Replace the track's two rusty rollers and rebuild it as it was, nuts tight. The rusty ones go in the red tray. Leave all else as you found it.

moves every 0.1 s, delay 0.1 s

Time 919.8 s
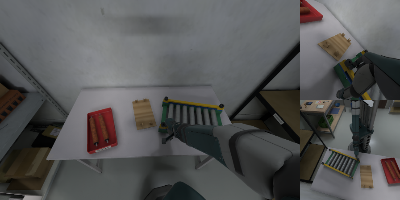C549 R531660328500600500481500598046t515504624i515586626m506544574e550537249 E548549

hold
R497500499i501504500
R494500495500498500500
R491500492500497500500i501505499
R491500494
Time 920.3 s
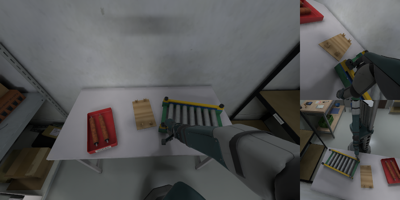C549 R530660327500600500480500598046t515504624i515586626m506544574e550537248 E548549

Ri501505499
R498500500500499500500i500504500
hold
hold
R493499503500498500500i500504499
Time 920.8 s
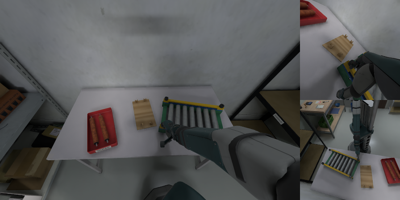C549 R528660326500600500478500598047t515504624i516589626m506544574e550537247 E548549

R488500504500497500500
R490500504i499505499
Ri499507500
Ri499508500
hold
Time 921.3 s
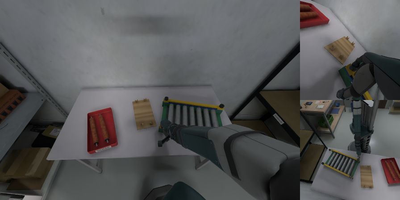C549 R525660327500600500475500597046t515504624i516587625m506544574e549537248 E548549

Ri499508499
hold
hold
Ri498507499
Ri498507498
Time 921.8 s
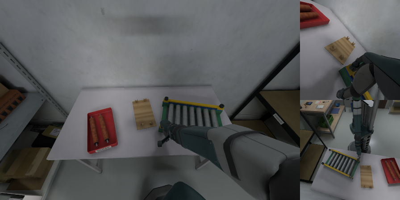C549 R525660326500600500475500597047t515504624i516589626m506544574e549537248 E548549

hold
hold
R499499507i497507499
R496499511500500500500
R497499510
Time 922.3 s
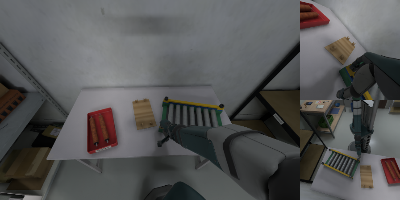C549 R524660327500600500475500597047t515504624i516589625m506544574e548538249 E548549

hold
hold
Ri498502500
R502500503i498501500
R503500507i498500500
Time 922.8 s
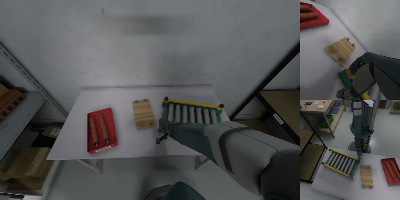C549 R523660329500600499474501597050t515504624i515593625m506544574e548538250 E548549

R504500511
R504500509i498500499
Ri498498499
hold
Ri499497500
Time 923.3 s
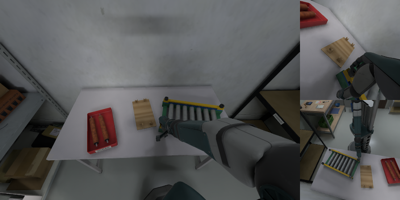C549 R523660332500600500475500597049t515504624i514593625m506544574e548539252 E548549

R503499501500501500500i499496501
R507499503500502500500
R510500506500503500500i499495501
R509500504
R505500501i500493500
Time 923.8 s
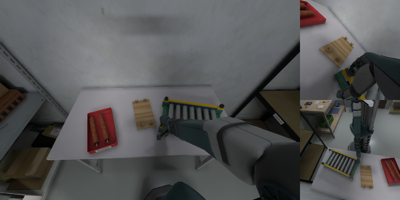C549 R525660334500600500476500597049t515504624i515593625m506544574e548539252 E548549

hold
Ri500493500
R503500499500501500500i500492501
R507500498500502500500
R511500497500503500500i500492501
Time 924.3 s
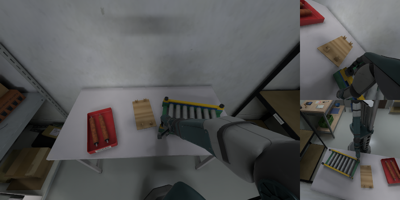C549 R526660334500600500477500597049t515504624i515592625m506544574e548539253 E548549

R510500496i500491501
R506500497i500490501
Ri500489500
Ri500489500
R502500496i500489500
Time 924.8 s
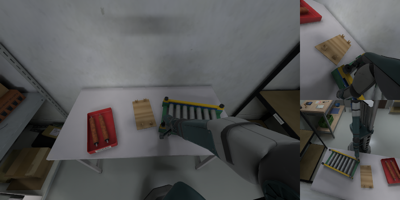C549 R528660334500600500480500598049t515504624i515592625m506544574e549539252 E548549

R504500492500501500500i500489500
R507500489
R506500490i500488501
hold
Ri501487501
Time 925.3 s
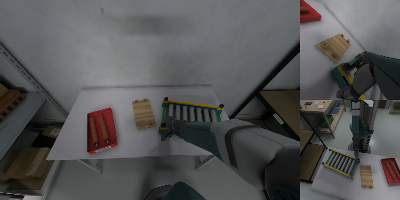C549 R530660332500600500481500598048t515504624i514591625m506544574e550538250 E548549

hold
hold
Ri502491500
Ri502492500
Ri502493500
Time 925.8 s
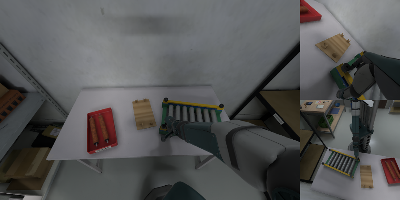C549 R530660332500600500481500598046t515504624i514587626m506544574e550538250 E548549

hold
Ri501495500
hold
Ri501496500
R499500500i501497500
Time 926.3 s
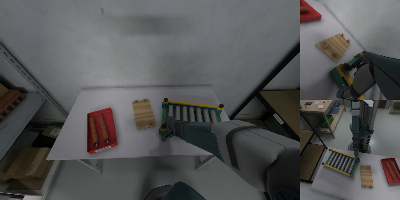C549 R531660332500600500481500598046t515504624i515586626m506544574e550538250 E548549

R499500503i501498500
R497501506500499499500t500509500i500499500
R494501508501496498500t500512500i500501500
R490501509501492496500t500511500
R487500510502488493500t500500499i500495500
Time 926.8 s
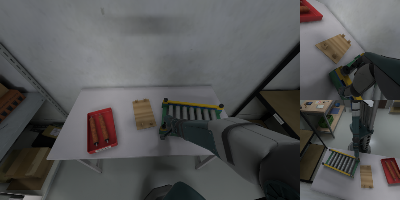C549 R529660334502600501477500597036t515513625i516585626m506544574e549539252 E548549

R488501510503485492500t500499500i500498500
R491500506504485491500t500503500i500495500
R494500502505485491500t500504500i500495500
R496500500505485491500t500504500
R497501499505486491500t500503500i500497500
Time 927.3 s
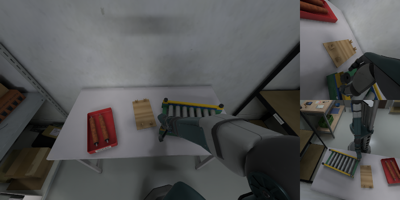C549 R525660338517598510452499588030t515517624i516578626m506544574e547540255 E548549

R498501498506486491500t501510499i501490499m500500498
R499500498507486491500t500501500i500497500m501500500
R499500497508487491500t499497500i499501500m500500501
R498500498508487491500
R499501497508488491500t500498500m500500501
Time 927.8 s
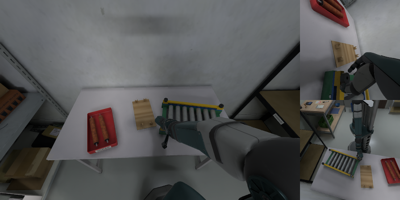C549 R524660338528592528432499573025t515519624i515574625m506544574e546540254 E548549

R499501497508489492500
R499501498507491493500
R499501499505493495500
R500501499
hold
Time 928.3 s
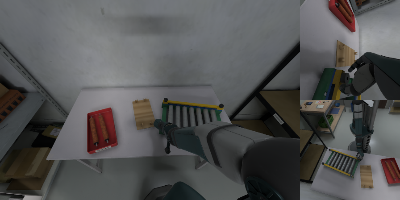C549 R524661337533584543420500560027t515518624i515575625m506544574e546540254 E548549

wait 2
R501500499t500503500i500497500
R501500498t500505500i500495500m500500499
Rm499500500
Rt500504500i500495500m499500500
Rt500503500i500495500m500500501
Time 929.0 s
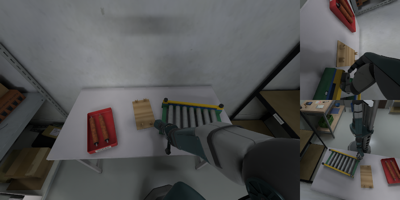C549 R524661337533584543420500561020t515522624i515571625m506544574e546540254 E548549

Rt500503500i500495500
Rt500503500i500495500
Rt500504500i500495500
R501500500501500500500t500502500i500497499
Rt501510498i502489497m500500498
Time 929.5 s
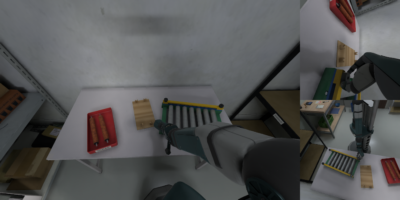C549 R524661337533584543420500561014t515525625i515566626m506543575e546540254 E548549

R500500500500500500500t501519494i503481493m500500497
Rt502522493i504477492m500500497
R500499500498503502500i503478492m500500497
R501499500495506504500t502523493i502477492m500500497
R501499501493509506500m500500497
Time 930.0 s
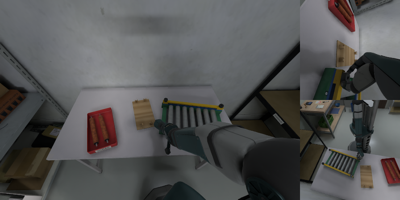C549 R524661337532585541422499563012t515527624i516564625m506544571e546540254 E548549

R502498502492511508500m500500497
R502498502491513509500
R502498502491513509500m500500497
R503499502492513509500
R503499502493514509500t505523492m500500497
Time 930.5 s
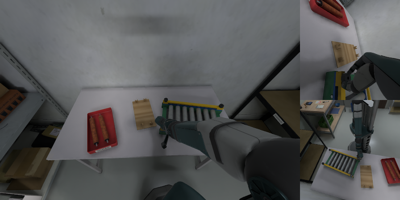C549 R524661337526594521437500577012t513527624i515564625m506544566e546540254 E548549

R503499502494514509500
R503499502495514509500
R504499501495515509500i504478492m500501498
R504499501495515509500
R504499501496515510500
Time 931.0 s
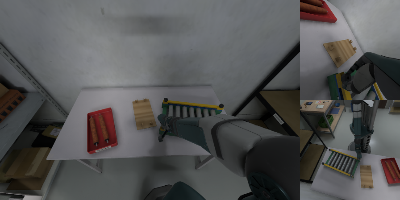C549 R525661337513599506458499591013t512527624i515564625m506545563e547540255 E548549

R504499501497515510500t507523493
R504500500497515510500
R504500500497515510500t509524493
R504500500498515510500
R505500499498515510500
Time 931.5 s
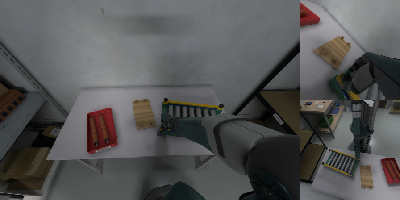C549 R525661338495600500484499599013t511527624i516564626m506545562e548540255 E548549

R505500499499515510500t511524493
R505500499499514510500
R504500499499512509500
R504500499500510507500t513523492
hold
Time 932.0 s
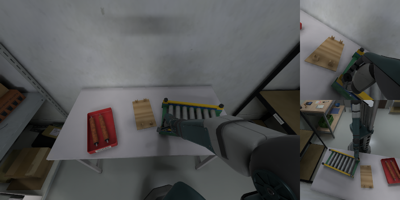C549 R525660338479598502507500600013t510527624i517564626m506545562e549540255 E548549

hold
hold
R503500499500505503500t514524492
R504501498501508506500
R504501498502512509500
